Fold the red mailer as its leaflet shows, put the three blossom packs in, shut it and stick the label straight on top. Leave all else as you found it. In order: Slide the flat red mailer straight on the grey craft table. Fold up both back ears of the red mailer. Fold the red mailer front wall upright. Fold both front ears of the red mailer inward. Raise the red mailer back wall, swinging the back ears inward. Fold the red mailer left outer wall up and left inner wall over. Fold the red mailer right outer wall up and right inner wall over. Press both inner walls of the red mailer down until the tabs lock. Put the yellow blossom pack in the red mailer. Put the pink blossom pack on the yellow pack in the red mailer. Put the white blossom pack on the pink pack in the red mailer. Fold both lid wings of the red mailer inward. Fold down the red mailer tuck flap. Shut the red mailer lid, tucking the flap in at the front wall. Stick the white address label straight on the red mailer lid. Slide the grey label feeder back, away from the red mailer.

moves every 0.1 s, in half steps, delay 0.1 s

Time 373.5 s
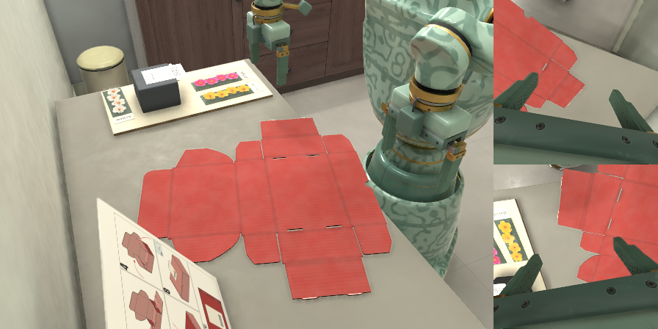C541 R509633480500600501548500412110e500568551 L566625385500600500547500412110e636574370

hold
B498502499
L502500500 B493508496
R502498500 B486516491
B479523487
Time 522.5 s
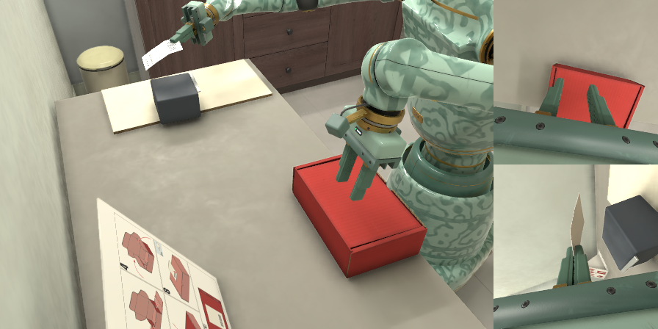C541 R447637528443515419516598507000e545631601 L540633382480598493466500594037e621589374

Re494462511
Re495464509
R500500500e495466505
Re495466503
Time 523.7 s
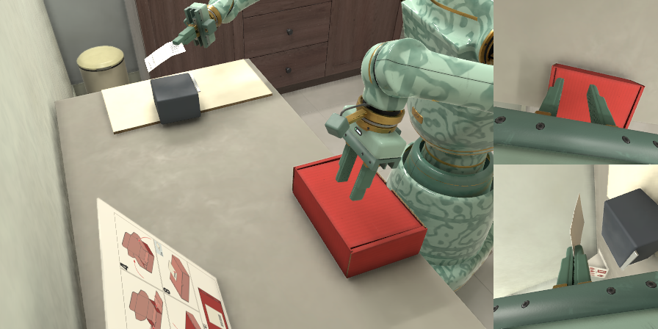C541 R450637525443515419516598507000e543614604 L540633382480598493466500594037e621589374

R562502436
R574502422500500500500
R586502411
R595500403500502500500
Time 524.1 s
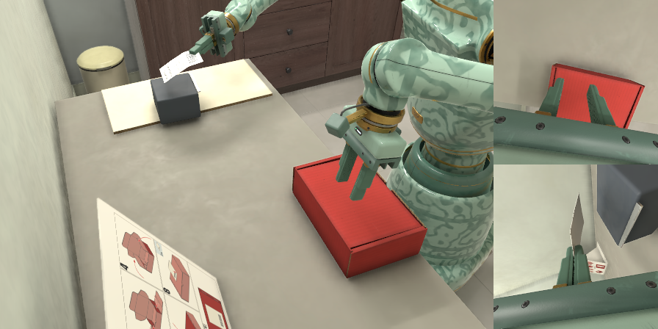C541 R464637510443515419516598507000e545616607 L540633382480598493466500594037e621589374

R600502395
R607504388
R612504383
R614502379500502500500
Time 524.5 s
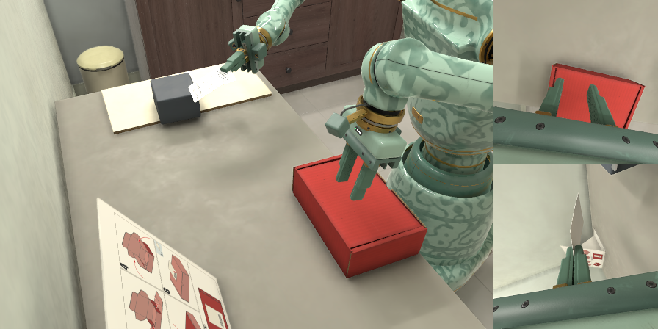C541 R486638487442515420516598507000e543623601 L540633382480598493466500594037e621589374

R615504377
R615504377e483542382
R614504379500502500500e493540370
R614504381e508540362
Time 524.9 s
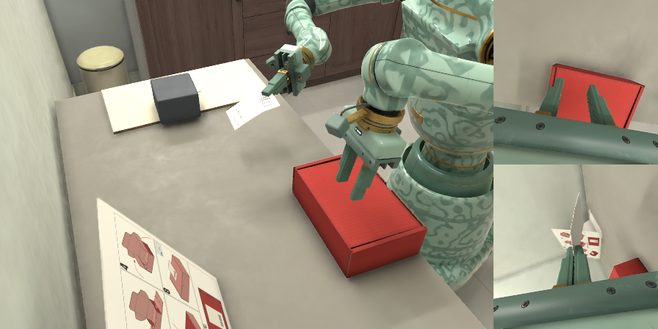C541 R510639460442515420517598506000e538632580 L540633382480598493466500594037e621589374

R612504385e522540360
R607504390500502500500e534536363
R598504397e543528371
R590502406500502502500e551520384
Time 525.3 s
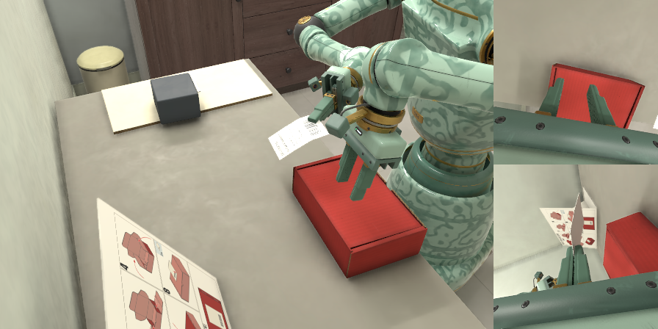C541 R536640433440515421517598506000e544642544 L540633382480598493466500594037e621589374

R583502415e555512399
R573502426500500500500e553506415
R561502438e546502430
R547502454e538500447
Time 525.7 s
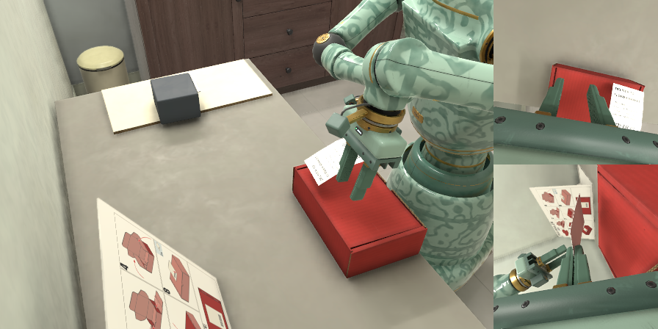C541 R551640418439515422516598506000e553643528 L540633382480598493466500594037e621589374

R531500470500500500500e525496465
R519498482
hold
R502500498
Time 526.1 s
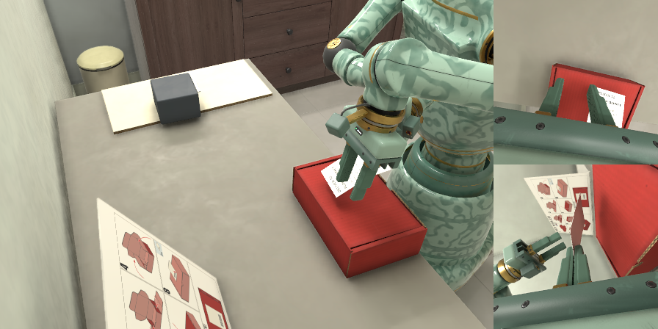C541 R557640412439515422516599506000e559643520 L540633382480598493466500594037e621589374

hold
hold
R499516506500496500500 L499508520
R498534512500490500500 L496520542
